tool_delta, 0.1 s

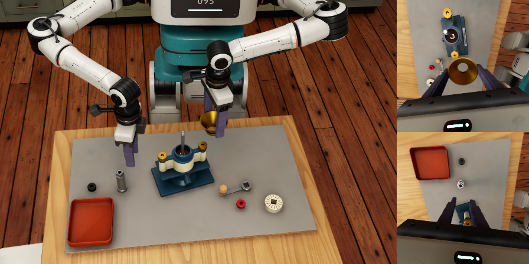R -160 1087 856, -1 100 0, 11 0 99, 41. L 79 1042 956, 0 100 0, -35 0 94, 84. Base. Camera 1254, 2 75 66, 100 -3 0

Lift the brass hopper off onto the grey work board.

R487504493500500542500 L470508544500500500490 B500500500
